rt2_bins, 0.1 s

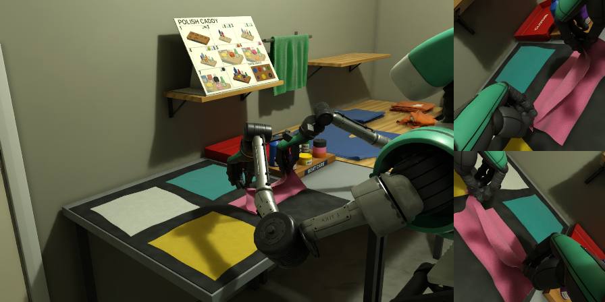R 595 -83 885, 1 0 -100, 95 32 1, 0, tips 16 47 121, 20 58 126, 4 56 125, -12 50 121, -28 52 110. L 610 102 887, 2 -1 -100, -90 44 -2, 0, tips 15 -51 120, 22 -55 125, 5 -54 123, -12 -51 122, -28 -54 109. Base. Camera -150 973 1365, 66 -69 -30, -73 -69 -3

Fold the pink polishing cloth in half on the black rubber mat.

0 129 128 128 128 128 128 255 128 128 128 128 128 128 128 128 128 128 128 128 128 128 128 128 128 128 128 128 128 255 128 128 128 128 128 128 128 128 128 128 128 128 128 128 128 128 128 128
